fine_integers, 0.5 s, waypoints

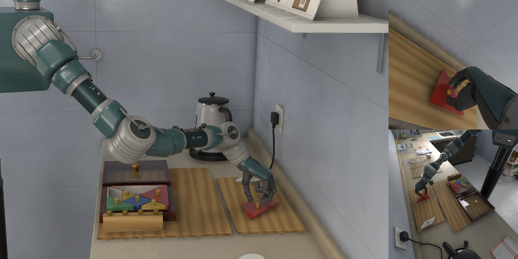R 659 -260 50, 0 0 -100, 94 -35 0, 25, tips 15 27 124, 24 67 126, 6 67 125, -10 40 66, -21 39 59. Base. Camera -150 -1790 744, 35 90 -27, 93 -36 2
65862,-26018,5022,25800,17894,33,2472,1512,2705,12440,2386,6654,12557,633,6699,12521,-974,4017,6592,-2120,3917,5941,0,0,0

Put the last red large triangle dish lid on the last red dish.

66055,-26150,3294,25820,17910,9,2457,1513,2632,12431,2384,6661,12556,628,6648,12528,-989,4055,6647,-2072,3915,5918,8,-1,0
